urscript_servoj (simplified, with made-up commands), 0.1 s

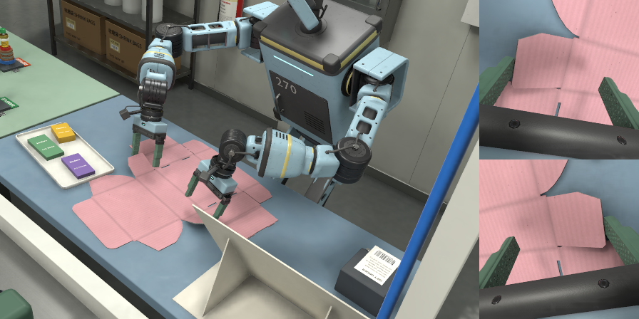R joints 112 29 -94 80 81 -65 54, 638 -132 47, 27 19 -94, 1 -98 -19, 101. L joints 101 29 -76 80 70 -75 51, 640 143 46, 27 -16 -95, 1 -99 17, 101. Torso joints 400. Base. Camera 1375 912 933, -62 -55 -56, -72 68 12
right: servoj([1.9565, 0.5148, -1.6355, 1.4035, 1.4093, -1.1303, 0.9432])
right: rq_move(20)
left: servoj([1.7674, 0.5081, -1.3328, 1.3946, 1.2154, -1.3175, 0.8918])
left: rq_move(20)
set_torso([0.400])
set_base([0.000, 0.000, 0.0000])

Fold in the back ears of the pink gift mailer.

right: servoj([1.9257, 0.5288, -1.5463, 1.3322, 1.5825, -1.1293, 0.8048])
right: rq_move(35)
left: servoj([1.7625, 0.5203, -1.2716, 1.3300, 1.3996, -1.2899, 0.7789])
left: rq_move(34)
set_base([0.000, 0.000, -0.0003])
